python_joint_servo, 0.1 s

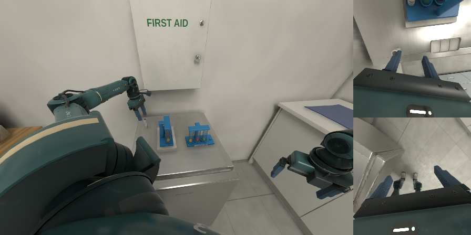R joints 66 11 -60 82 58 -106 40, 512 -32 1006, 8 2 -100, 30 -95 1, 110. L joints 122 100 -122 69 -84 87 100, 297 669 995, 11 -15 -98, -77 -63 2, 55. Torso joints 466. Base. Head 51 36. Camera 84 68 1410, 51 63 -58, 78 -63 0
right.servo_j([1.143, 0.199, -1.041, 1.434, 1.007, -1.850, 0.707])
right.gripper.move(0.110)
left.servo_j([2.135, 1.747, -2.132, 1.207, -1.470, 1.519, 1.737])
left.gripper.move(0.055)
torso.move(0.466)
base.move(0.000, 0.000, 0.000)
head.move(0.890, 0.620)

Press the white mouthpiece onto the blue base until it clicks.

left.servo_j([2.051, 1.578, -2.316, 0.913, -1.203, 1.367, 1.527])
